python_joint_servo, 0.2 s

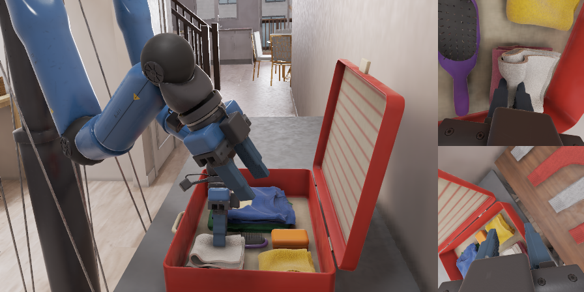R joints 29 19 109 24 -106 4, 557 -385 321, 48 18 -86, -29 -89 -34, 42. L joints -38 14 68 22 -64 39, 436 -156 56, 6 -46 -88, 12 -88 47, 14. Torso joints 810. Base. Camera 659 -941 574, -25 91 -32, 97 25 -4
right.servo_j([0.512, 0.335, 1.911, 0.415, -1.854, 0.075])
right.gripper.move(0.042)
left.servo_j([-0.663, 0.249, 1.193, 0.377, -1.112, 0.682])
left.gripper.move(0.014)
torso.move(0.810)
base.move(0.000, 0.000, 0.000)

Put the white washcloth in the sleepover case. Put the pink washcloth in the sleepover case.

left.servo_j([-0.679, 0.271, 1.178, 0.328, -1.147, 0.720])
left.gripper.move(0.044)
